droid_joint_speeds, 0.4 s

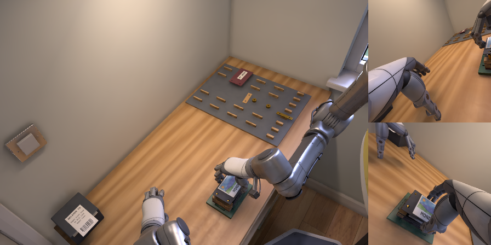R joints 8 18 -65 115 -23 -97 82, 421 -65 76, 2 -1 -100, 95 -30 2, 67, tips 12 9 134, 26 92 136, 7 92 136, -11 45 63. L joints 29 37 -51 93 71 -31 -21, 610 87 66, 5 -33 -94, -53 79 -31, 104, tips 9 10 133, 25 -112 135, 6 -113 135, -11 -113 131. Torso joints 905. Base. Camera 342 416 956, 28 -60 -75, -94 -33 -9

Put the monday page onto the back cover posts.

[0.00, 0.00, 0.00, -0.02, 0.00, 0.01, 0.01, 0.50, 0.000, 0.000, 0.000, 0.000, 0.000, 0.000, 0.000, 0.000, 0.000, 0.000, 0.000, 0.000, 0.00, 0.00, 0.00, 0.00, 0.00, 0.00, 0.00, 0.00, 0.000, 0.000, 0.000, 0.000, 0.000, 0.000, 0.000, 0.000, 0.000, 0.000, 0.000, 0.000, 0.000, 0.000, 0.000, 0.000]
